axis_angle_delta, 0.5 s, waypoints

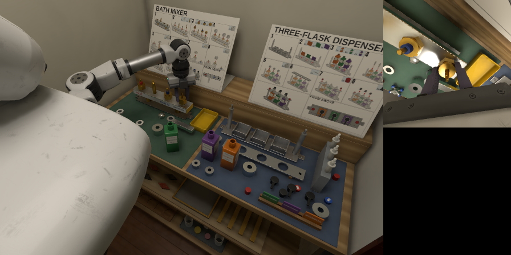R 798 48 99, 0 0 -100, 64 -77 0, 34. Camera 97 -315 676, 66 30 -69, 40 -91 -1

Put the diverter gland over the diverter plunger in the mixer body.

position: 0.0 0.0 0.0; rotation: 0.00 -0.01 -1.00 60.6; gripper: 4.8
